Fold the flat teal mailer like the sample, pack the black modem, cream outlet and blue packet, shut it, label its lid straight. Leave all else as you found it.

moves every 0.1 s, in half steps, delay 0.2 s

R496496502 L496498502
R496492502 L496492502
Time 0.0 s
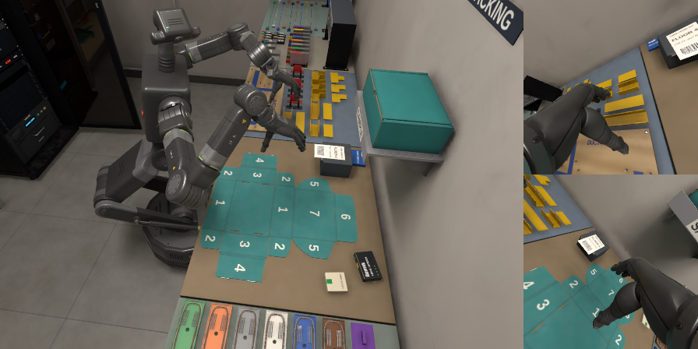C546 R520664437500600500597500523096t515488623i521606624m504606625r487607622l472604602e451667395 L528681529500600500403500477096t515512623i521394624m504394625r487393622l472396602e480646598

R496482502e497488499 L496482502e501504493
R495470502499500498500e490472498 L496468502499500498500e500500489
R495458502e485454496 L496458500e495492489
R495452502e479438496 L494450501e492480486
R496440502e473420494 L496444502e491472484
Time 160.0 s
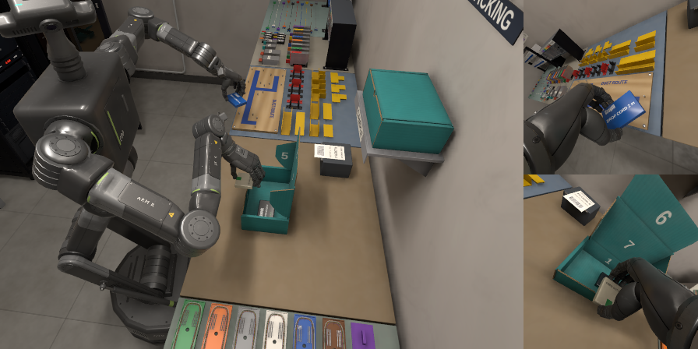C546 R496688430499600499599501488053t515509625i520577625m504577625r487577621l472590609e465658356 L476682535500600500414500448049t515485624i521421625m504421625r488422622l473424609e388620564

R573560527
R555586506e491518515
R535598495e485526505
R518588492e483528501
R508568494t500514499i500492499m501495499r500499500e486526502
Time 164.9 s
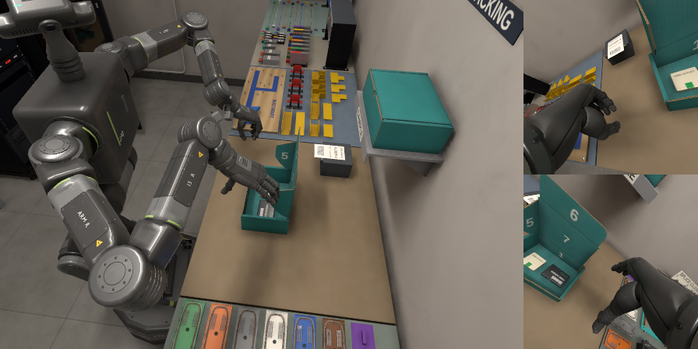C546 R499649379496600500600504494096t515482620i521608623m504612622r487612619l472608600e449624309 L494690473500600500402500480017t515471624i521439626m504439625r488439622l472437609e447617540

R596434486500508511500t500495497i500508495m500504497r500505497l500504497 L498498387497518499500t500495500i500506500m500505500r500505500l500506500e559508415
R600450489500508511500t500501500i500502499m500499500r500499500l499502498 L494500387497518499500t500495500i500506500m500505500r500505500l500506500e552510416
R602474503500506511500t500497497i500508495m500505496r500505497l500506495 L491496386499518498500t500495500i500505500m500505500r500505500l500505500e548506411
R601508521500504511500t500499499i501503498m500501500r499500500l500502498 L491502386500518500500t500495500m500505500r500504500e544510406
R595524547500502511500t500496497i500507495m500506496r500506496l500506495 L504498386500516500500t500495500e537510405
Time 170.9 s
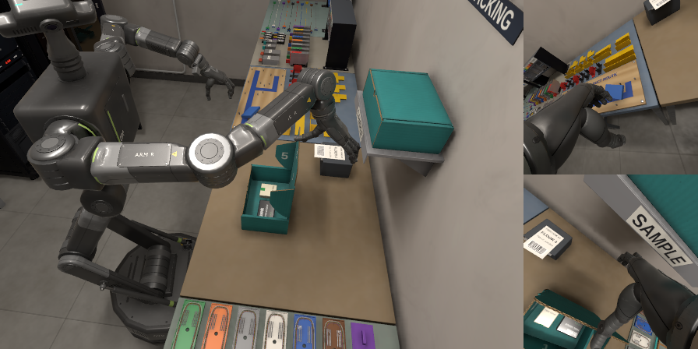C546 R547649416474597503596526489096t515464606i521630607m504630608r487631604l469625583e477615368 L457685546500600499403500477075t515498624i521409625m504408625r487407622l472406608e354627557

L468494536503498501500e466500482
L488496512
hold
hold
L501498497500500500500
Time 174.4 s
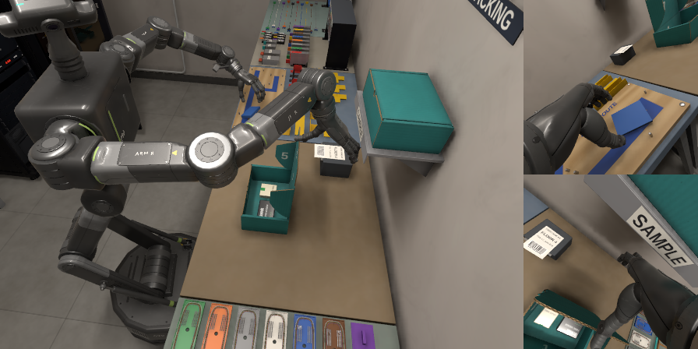C546 R547649416474597503596526489096t515464606i521630607m504630608r487631604l469625583e476614367 L494701558521594472418532547078t515499624i521407625m504407625r487407622l473407608e401629563

L500498496
L499496494
L498496495
hold
hold
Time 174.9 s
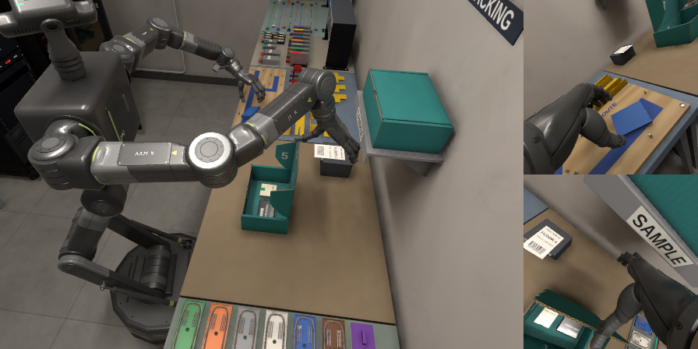C546 R547649416474597502596526489096t515464606i521630607m504630608r487631604l469625583e476614367 L494701558521594472418532547078t515499624i521407625m504407625r487407622l473407608e401629563

L498500496t500499500i500501500m500501500l499498499
L498510495499500503500
L496522491497502503500t500497500i500503500m500503500r500503500l499500500e507524495
L496530491495502504500t500496500i500504500m500501500e510532493
L498534490495502504500t500491500i500506500m500503500r500504500l499500500e511532491
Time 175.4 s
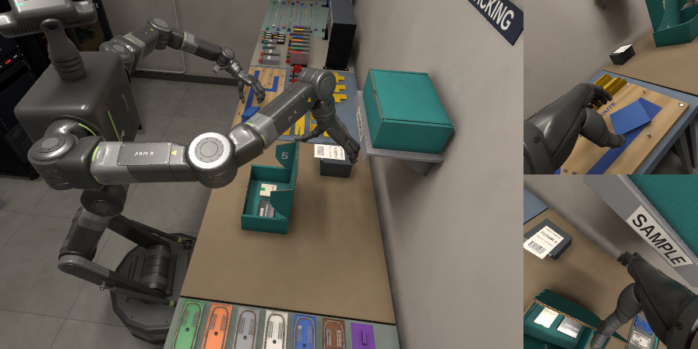C546 R547649416474597503596526489096t515464606i521630607m504630608r487631604l469625583e476614367 L494703557519594471418532547075t515498624i521408625m504408625r487407622l473409609e402631562

L505528491t500499500i500502500m500501500
L506522493t500501500m500503500l500499500
L504512494t500502500
L500504496
L498502496
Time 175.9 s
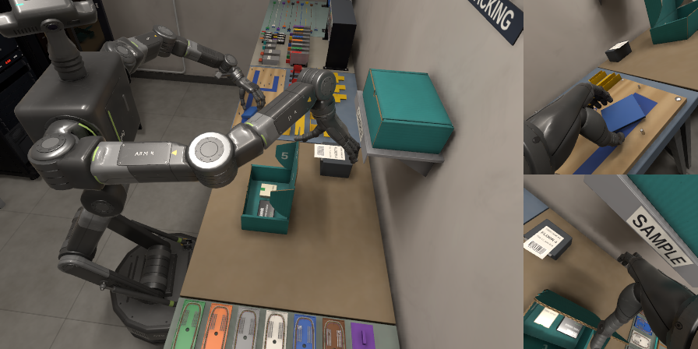C546 R547649416474597503596526489096t515464606i521630607m504630608r487631604l469625583e476614367 L495710556517593468417531547068t515495624i521412625m504411625r487411622l473410609e405636561

hold
hold
Lt500497500i500504500m500503500r500503500l500503500
Lt500494500i500506500m500505500r500505500l500505500
Li500506500m500505500r500505500l500505500
Lt499495500i500506500m500505500r500505500l500505500
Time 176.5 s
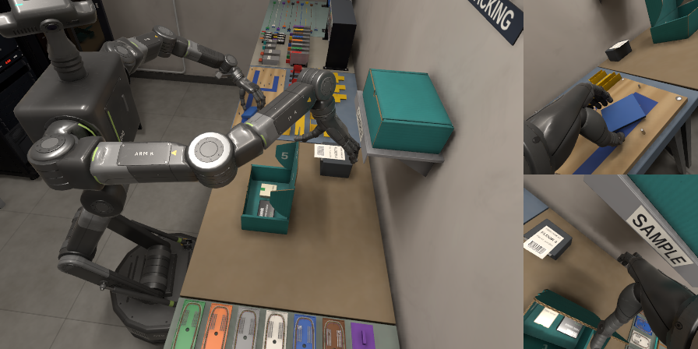C546 R547649416474597503596526489096t515464606i521630607m504630608r487631604l469625583e476614368 L495710556517593469417531547062t516492624i521416625m504415625r487414622l473413609e405637561

Lt499495500i500505500m500505500r500505500l500506500
Li500505500m500505500r500505500l500506500
Lt500501500i500499500m500505500r500505500l500506500
Lt500497500i500501500m499500500r500505500l500503500
Lt501490500i500504500m500501500r500502500
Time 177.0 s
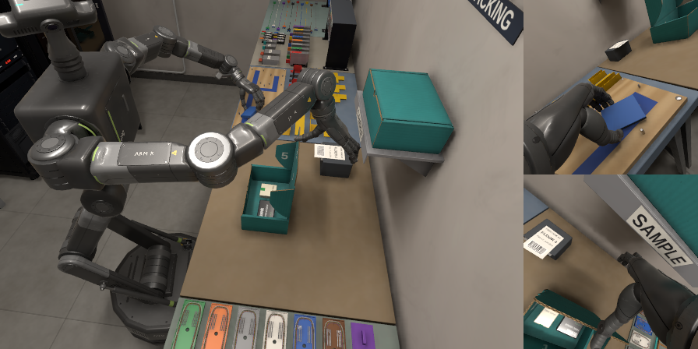C546 R547649416474597503596526489096t515464606i521630607m504630608r487631604l469625583e476614367 L495710556517593469417531547052t515489624i521421625m504421625r487421622l473422609e405637561

Lt501483498i500508499m500502499
L498496496t501481497i499508499m500504499r500502499
L498478496t500481497i499510499m500506499l500501500e490500502
L499454498i500511499l500502500e483492505
L497432499t500483498e473482508
L497424499
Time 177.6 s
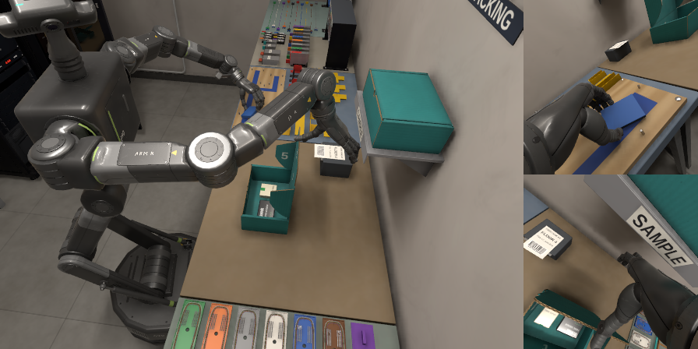C546 R547649416474597502596526489096t515464606i521630607m504630608r487631604l469625583e476614367 L495708555517593468417531547049t516486624i521421625m504421625r487422621l473424609e403636561

L497450499
L499476498
hold
hold
hold
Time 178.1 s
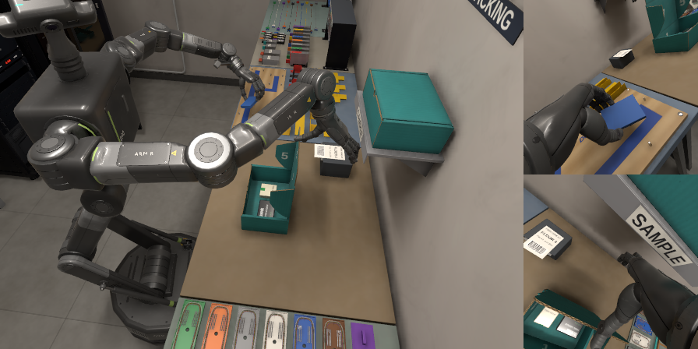C546 R547649416474597503596526489096t515464606i521630607m504630608r487631604l469625583e476614367 L495697556517593469417531547049t516486624i521422625m504422625r487422621l473425609e400632562

L487490466502496504500
L476482432503492507500
L470476406503490512500
L468476394503488512500
L473478389503488512500t499482497r501502500
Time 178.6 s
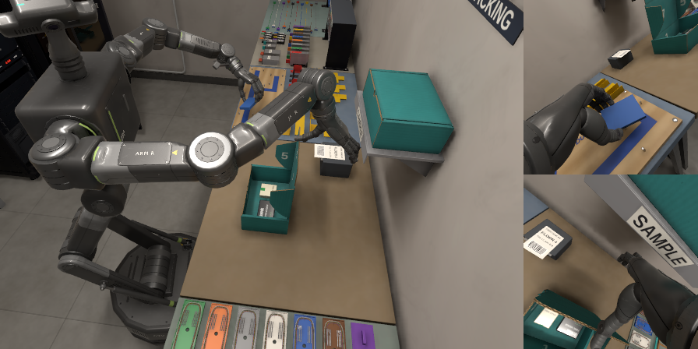C546 R547649416474597502596526489096t515464606i521630607m504630608r487631604l469625583e476614367 L492695547515594470415528544049t515486624i521422625m504422625r487422621l473425609e394627564

L477480388502488514500
L481482388502488514500
L484486389501488513500
L490488388502490510500
L496490388502490510500
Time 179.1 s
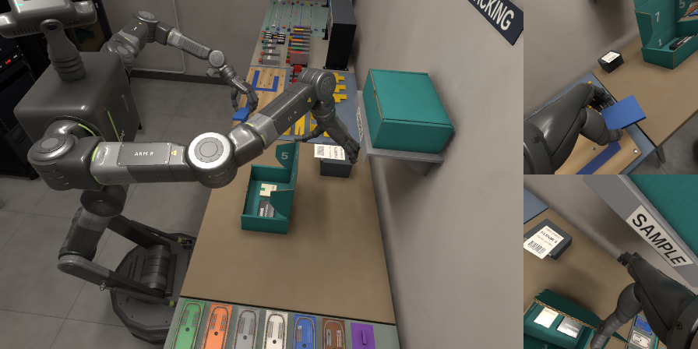C546 R547649416474597503596526489096t515464606i521630607m504630608r487631604l469625583e476614368 L486691519506596474408516536049t514486624i521422625m504422625r488421621l473425609e391624564

L503492387502490510500
L508492389501492508500
L514492389501492508500e585548474
L517494390503492507500
L518494387503490507500
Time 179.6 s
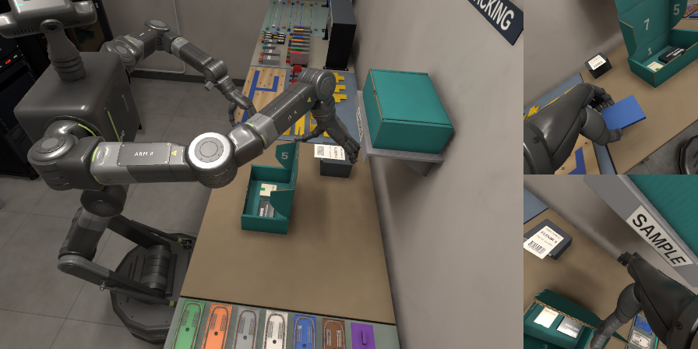C546 R547649416474597502596526489096t515464606i521630607m504630608r487631604l469625583e476614368 L486689491500597476405507529049t514486624i521422625m504422625r488421621l473425609e407635561

L518496387501492508500
L519496389501492508500
L519498389502492505500t501482497
L516498388502494504500e592534416
L514498389502496504500e584526413
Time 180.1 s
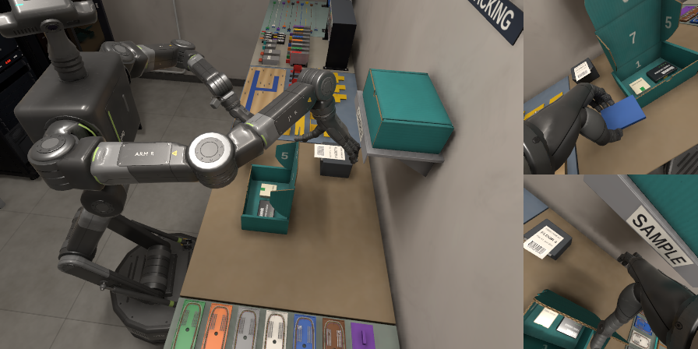C546 R547649416474597502596526489096t515464606i521630607m504630608r487631604l469625583e476614367 L492688463495597478402500522049t514486624i521422625m504422625r488421621l473425609e432648545

L514500389e577524407
L516502388501498502500e568522402
L519506389501498502500e561518396
L525508393500496504500e552512396
L537518405500496504500e542510403
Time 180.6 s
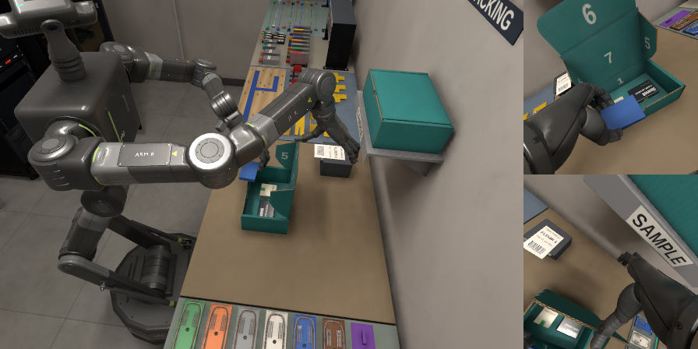C546 R547649416474597502596526489096t515464606i521630607m504630608r487631604l469625583e476614367 L496689434492597478402496519049t515486624i521422625m504422625r488421621l473425609e452654521

L548530422502496504500
L549556452
L539576480
L522580499
L509560505t501486498i499508499m501504499r500502500
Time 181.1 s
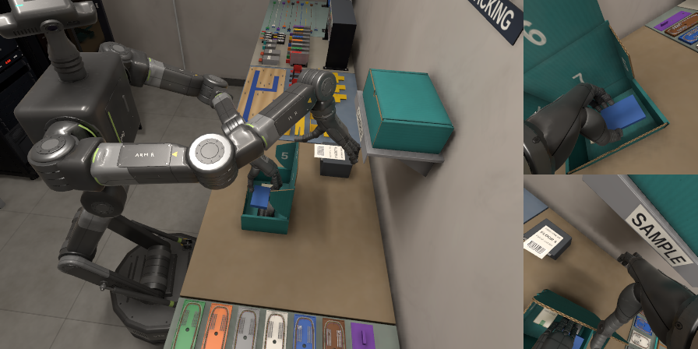C546 R547649415474597503596526489096t515464606i521630607m504630608r487631604l469625583e476614367 L507698415490597480402493516049t515486624i521422625m504422625r488421621l473425609e458658502

L502534504t500495500i500503500m500501500r500501500
Lt500501500i500499500m500499500r500499500l500499500
Lt500501500i500499500m500499500r500498500l500498500
Lt500501500i500498500m500498500r500498500l500497500
Lt500502500i500498500m500497500r500497500l500497500
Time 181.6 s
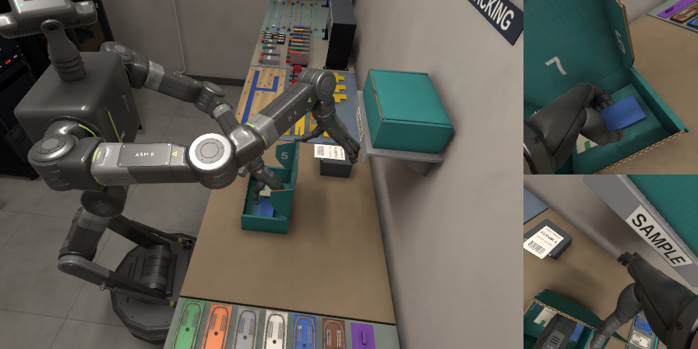C546 R547649416474597503596526489096t515464606i521630607m504630608r487631604l469625583e476614367 L509709415490597479402493516053t515488624i521421626m504421625r488421622l473425609e456662501

Lt500505500i500494500m500495500r500494500l500493500
Lt500508500i500491500m500492500r500491500l500488500
Lt500506500m500493500
Lt500503500
Ll500497499
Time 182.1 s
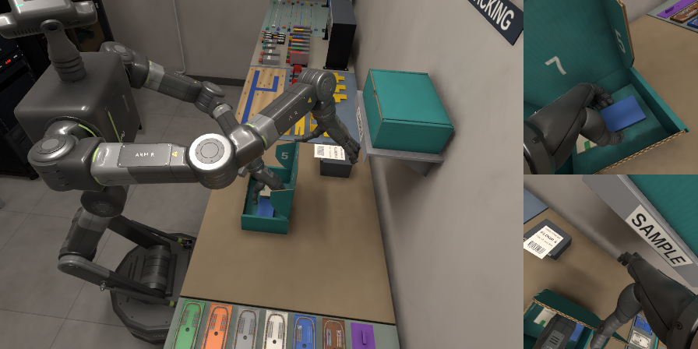C546 R547649416474597503596526489096t515464606i521630607m504630608r487631604l469625583e476614367 L509709415490597479401493516067t515495624i521413626m504413625r487412622l473412609e456662501

hold
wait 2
L498498501
L497498503
hold
hold
